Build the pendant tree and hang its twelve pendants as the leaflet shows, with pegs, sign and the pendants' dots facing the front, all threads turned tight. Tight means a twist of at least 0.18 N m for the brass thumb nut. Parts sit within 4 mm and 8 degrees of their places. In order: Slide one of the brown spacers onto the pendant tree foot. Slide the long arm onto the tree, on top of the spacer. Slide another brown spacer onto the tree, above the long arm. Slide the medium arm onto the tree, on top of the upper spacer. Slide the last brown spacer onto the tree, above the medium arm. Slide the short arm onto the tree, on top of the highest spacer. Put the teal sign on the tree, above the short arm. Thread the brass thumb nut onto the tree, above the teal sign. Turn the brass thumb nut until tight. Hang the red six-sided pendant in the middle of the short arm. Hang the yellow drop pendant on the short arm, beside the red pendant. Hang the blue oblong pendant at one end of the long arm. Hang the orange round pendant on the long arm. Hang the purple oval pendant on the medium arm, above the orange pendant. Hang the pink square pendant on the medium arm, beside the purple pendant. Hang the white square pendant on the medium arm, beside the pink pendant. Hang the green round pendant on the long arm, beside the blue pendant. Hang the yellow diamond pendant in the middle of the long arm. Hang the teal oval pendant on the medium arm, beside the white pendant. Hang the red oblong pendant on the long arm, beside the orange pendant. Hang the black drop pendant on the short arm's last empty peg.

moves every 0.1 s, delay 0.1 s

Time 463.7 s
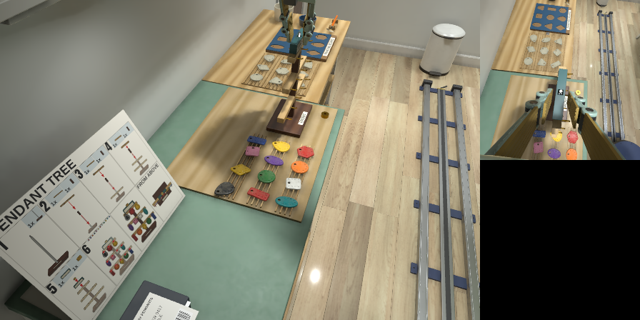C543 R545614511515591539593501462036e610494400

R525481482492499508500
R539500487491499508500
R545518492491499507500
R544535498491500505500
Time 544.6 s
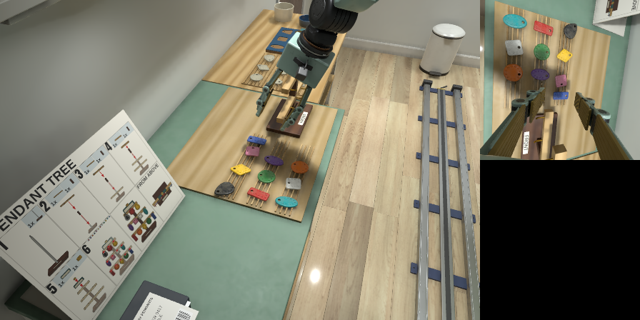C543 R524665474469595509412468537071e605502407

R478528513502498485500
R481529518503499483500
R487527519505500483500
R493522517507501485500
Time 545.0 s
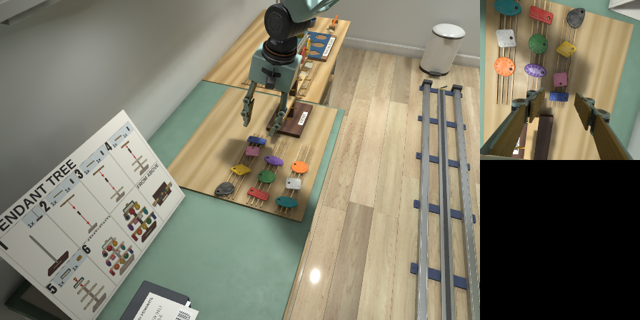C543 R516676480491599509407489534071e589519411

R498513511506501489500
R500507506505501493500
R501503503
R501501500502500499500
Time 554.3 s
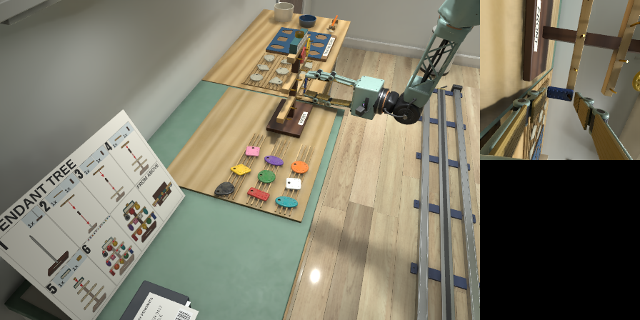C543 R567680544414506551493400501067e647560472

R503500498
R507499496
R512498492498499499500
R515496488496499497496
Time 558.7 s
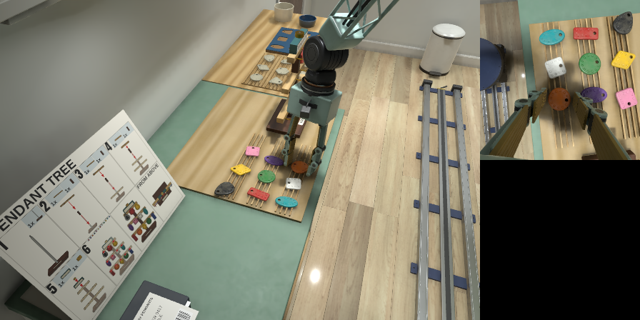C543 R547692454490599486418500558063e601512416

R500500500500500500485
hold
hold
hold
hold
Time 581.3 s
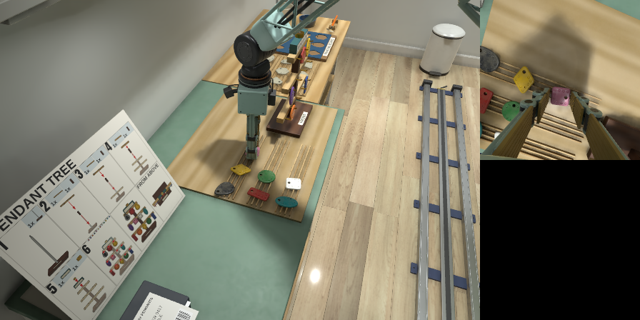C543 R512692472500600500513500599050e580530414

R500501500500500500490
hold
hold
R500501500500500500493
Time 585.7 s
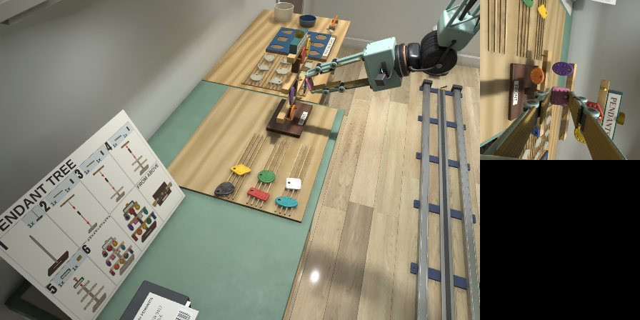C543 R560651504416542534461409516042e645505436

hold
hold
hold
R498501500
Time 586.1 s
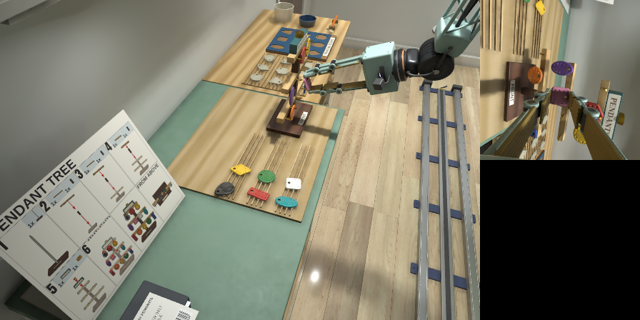C543 R560651504415541534462409515042e645506437

R496501500
R494502501
R493503502
R494503502500500501500
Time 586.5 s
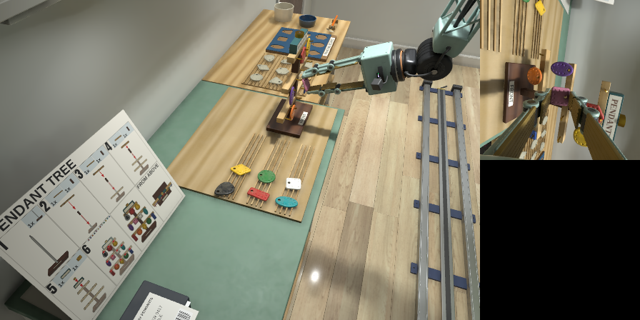C543 R558652504415541534462409515042e643507437

R494503502501500502500
R495503502502500504500
R496504502503500507500
R497504501504500511500
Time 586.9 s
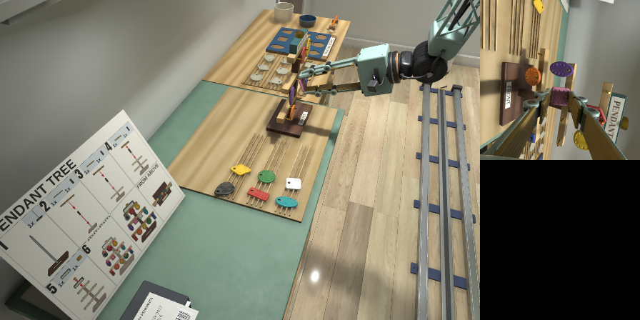C543 R556653505414537535465407514042e642511440

R498504501505500513500
R497504502506500514500
R497504502505500514500
R497503502505499513500
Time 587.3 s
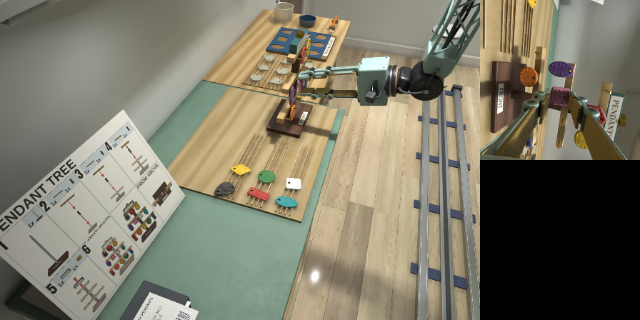C543 R554655505409521537481402508042e640524450

R496502501504499510500
R496501501503500507500
R497502500502500504500
hold
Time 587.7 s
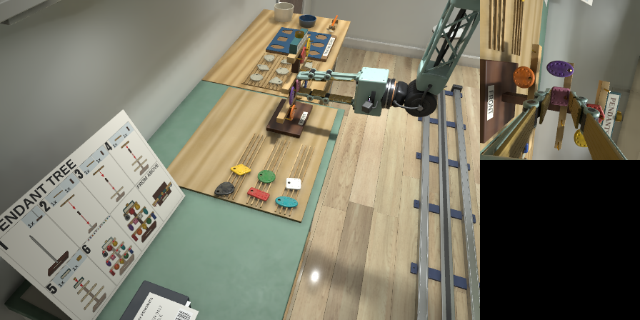C543 R553656506408508537493400503042e638533456

R500500501500500501500
hold
R500500500
R500500500500500500510
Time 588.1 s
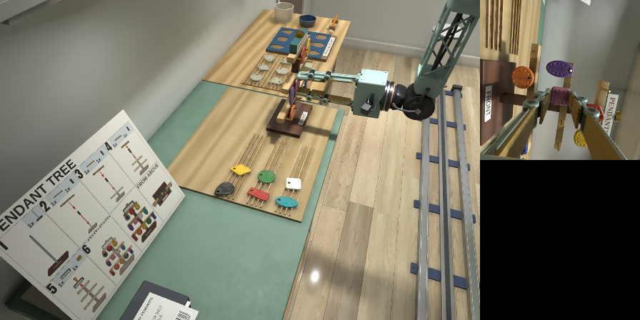C543 R553656506407507537494400502042e638534456

R500500500500500500505
hold
hold
hold
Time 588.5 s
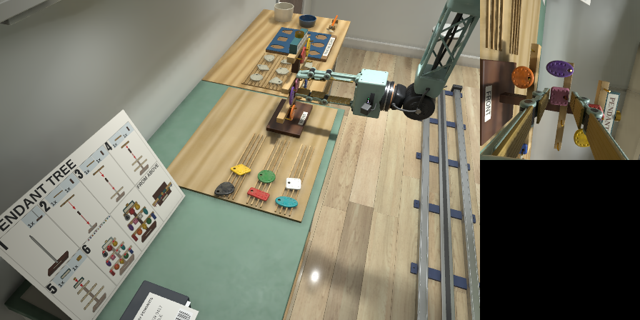C543 R553656506407507537494400502048e638534456

hold
hold
hold
hold
hold
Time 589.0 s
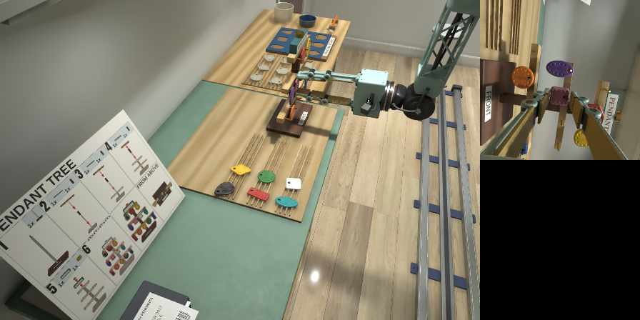C543 R553656506407507537494400502048e638534456

R503500498
R508500497
R514499494498500498500
R517499492497499495503
R516498490495498491500
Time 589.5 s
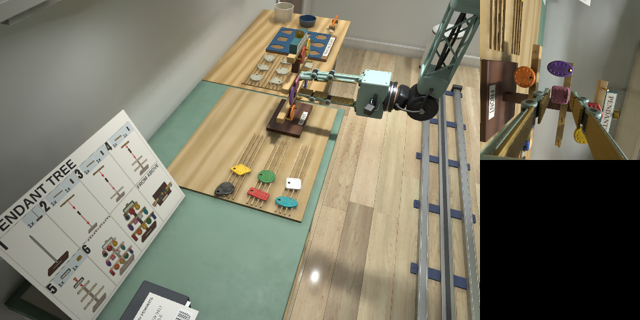C543 R557656504408509537492400504048e642530455

R514499490492497487500
R509500488491496484500
R506500486490495482500
R502501484490495482500
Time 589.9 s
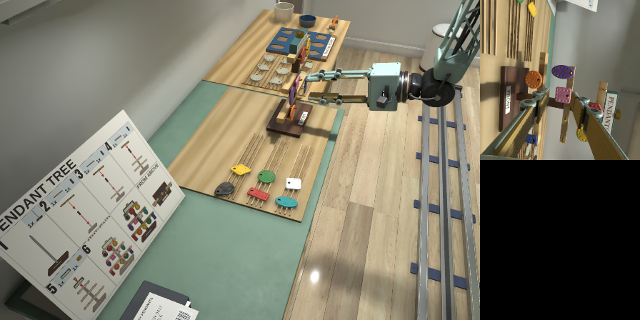C543 R562656500409528532475404513051e647515445

R500500481491495481500
R498501479491495481500
R496501477492495480500
R495502475492494481500
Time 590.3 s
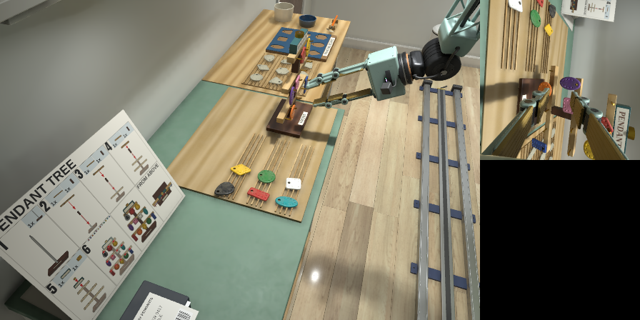C543 R562656492417552521452415522051e646501431

R492503473493494481500
R491504471494494481500
R489505468494494481500
R487507468495494481500
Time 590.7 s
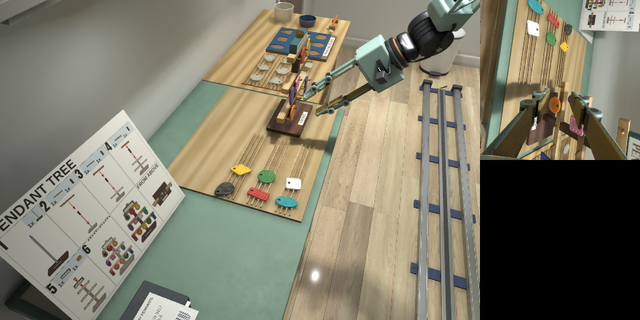C543 R559657480432572509431432524051e640493419

R486509468496494482500
R485510466497494483500
R486512464497494484500
R485515463497495484500
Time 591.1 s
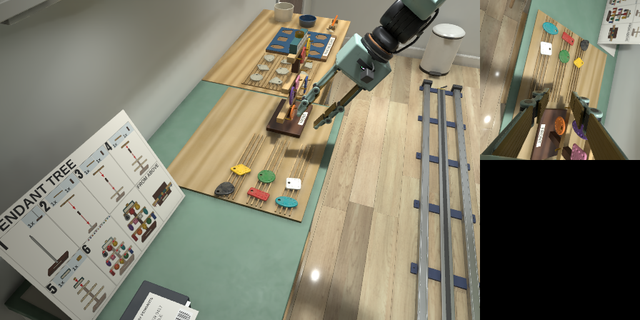C543 R553661467450587500415452521051e629490410

R485517462498495484500
R485519461499495484500
R485521460500495483500
R486524460501496483500
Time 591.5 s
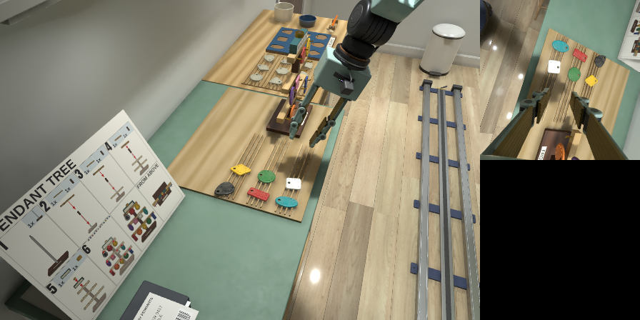C543 R547668452471595496405472516051e615492402

R488526464502497483500
R490526470503498483500
R493522480503498486500
R496515489503499490500
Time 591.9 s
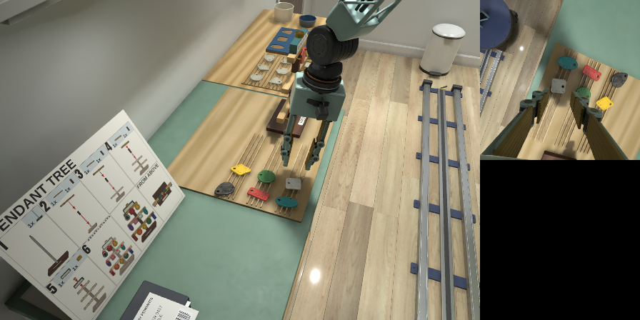C543 R542678438494600498401494511051e598499395

R500506496
R500502498
hold
hold
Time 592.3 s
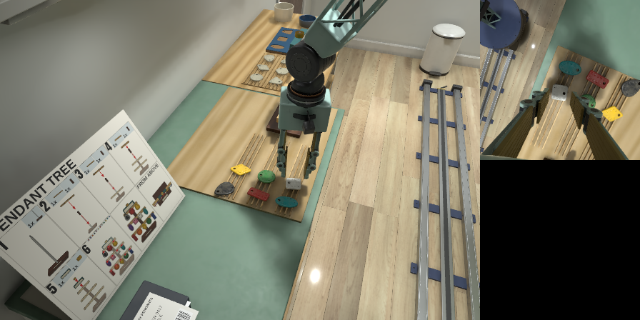C543 R541681436500600500401500510051e595500394

R500505500500501500500
R501510501500502500500
R500517501500503500500
R500521502500504500500
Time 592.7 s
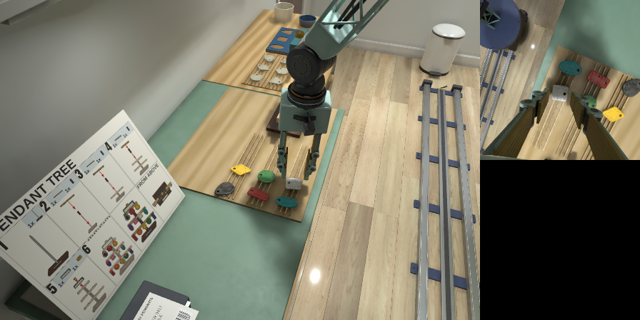C543 R541684436500600500401500512051e594503396

R500520501500503500500
R500517501
R500510500
R500506500
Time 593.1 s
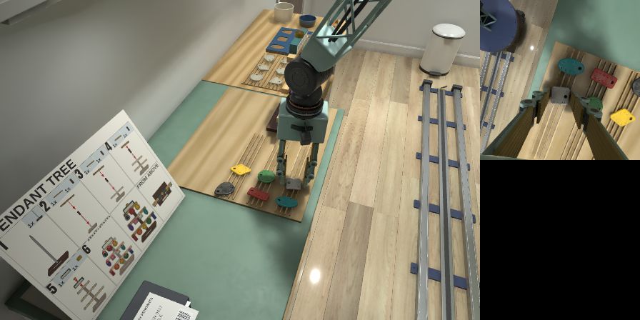C543 R541691437500600500401500516051e590507398

hold
hold
hold
R500501500500500500488
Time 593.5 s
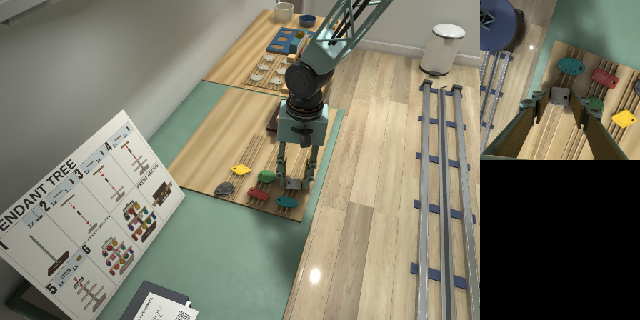C543 R541692437500600500401500516051e590507399

hold
hold
hold
hold
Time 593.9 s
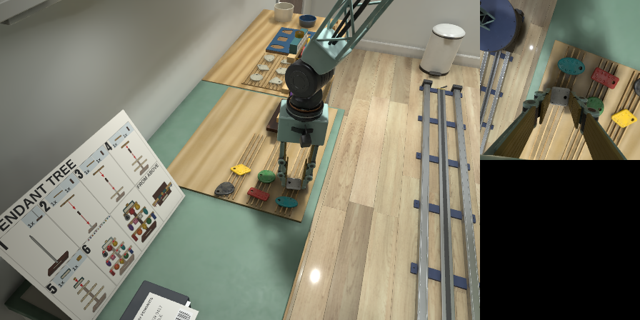C543 R541692437500600500401500516042e591507398

hold
R500502500500500500495
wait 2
R500498500
R500494500
R501484502500500502500
R502474506500501505500
R506468515499501509500
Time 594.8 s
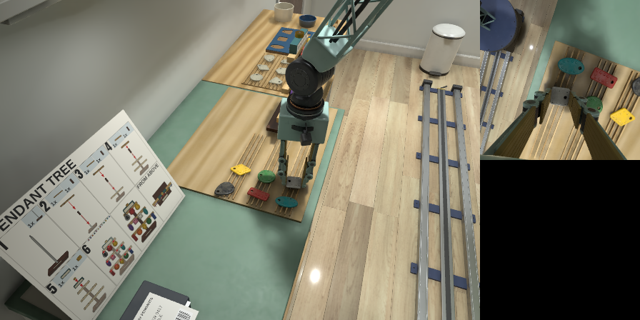C543 R541688437498600500401498516042e595503397

R509467525499501513500
R514470535499502515500
R516473540500503515500
R517475543501503515500
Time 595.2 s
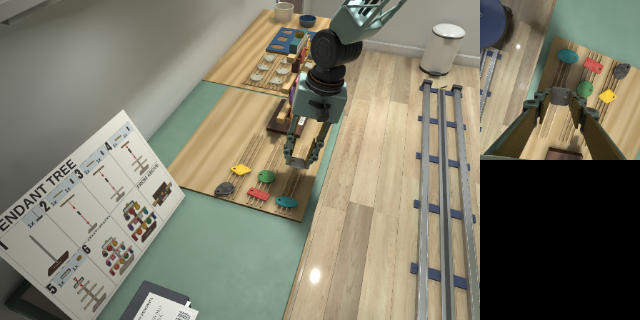C543 R546675448481598500403481518042e611494401

R518477543501503514500
R519477543502503514500
R518479541502503514500
R517481540503504514500
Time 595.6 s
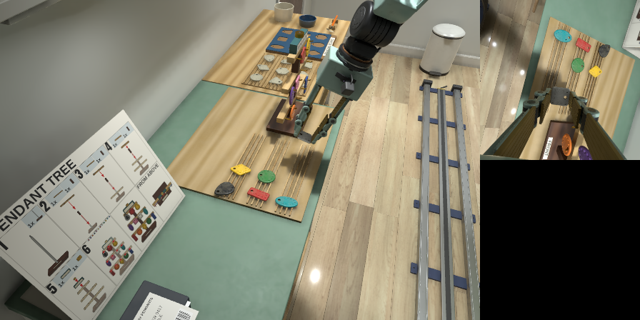C543 R553665465462592503410462522042e627490409

R517482540504504515500
R517482542504505516500
R518481546505505517500
R518482550506506518500
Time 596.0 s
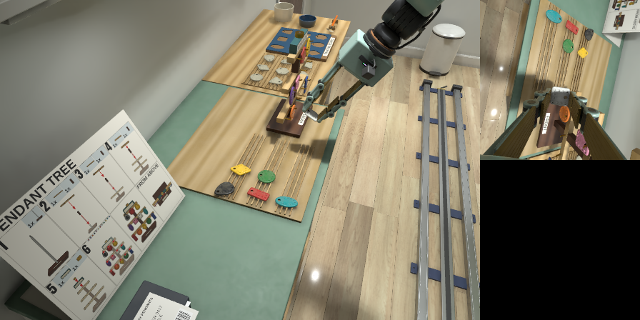C543 R560658482444582509421444525042e640491416

R517484552507506518500
R515486553508506518500
R511490551509506518500
R507494547510506518500
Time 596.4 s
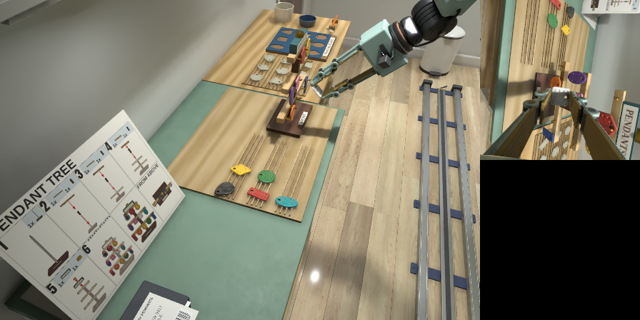C543 R567651503428566521439425524042e650497428

R500498537510506517500
R494501527509505516500
R492504514507503512500
R493505506504502508500
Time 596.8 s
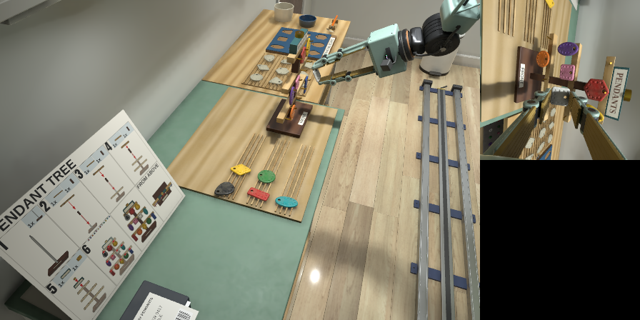C543 R567650518417546532458411518042e652507440

R494503500502501504500
R496502499
hold
hold
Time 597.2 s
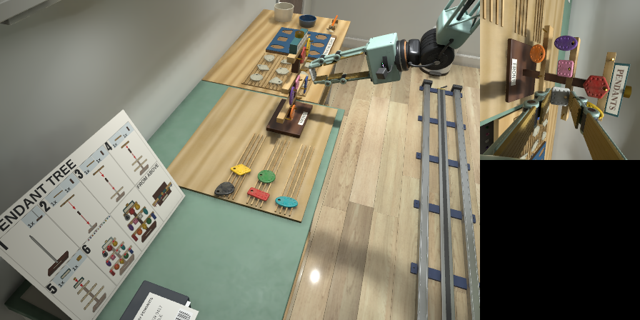C543 R566652519415540535463409515042e651510442

R498501500
R496501500
R494502501
R493503501500500501500
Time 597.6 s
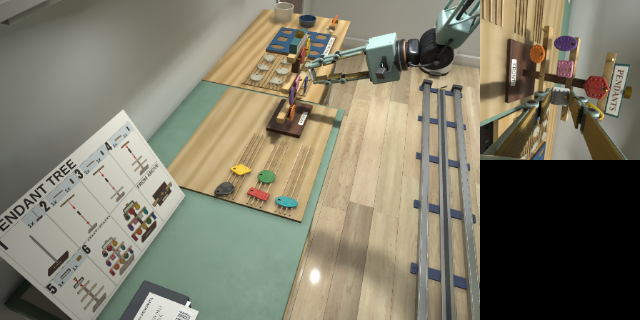C543 R565652519415541535463409516042e650510442

R493503502
R494503502501500501500
R495503502502500504500
R496504502503500508500
